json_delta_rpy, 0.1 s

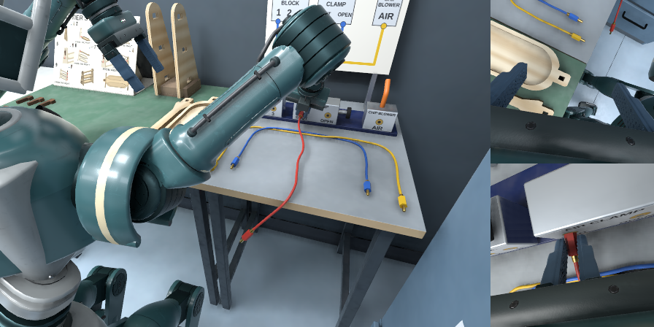R 575 -447 901, 54 9 -84, -11 -98 -18, 14. L 307 -109 1089, 5 -44 -90, -99 -12 0, 110. Base. Camera -223 -443 1288, 78 18 -60, 21 -98 -1

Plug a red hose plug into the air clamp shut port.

{"right": {"position": {"x": 0.7, "y": 0.2, "z": -0.3}, "rotation": {"roll": -0.2, "pitch": 0.1, "yaw": 0.0}, "grip": 0.28}, "base": {"forward": -0.2, "left": 0.0, "turn_left": -0.1}}
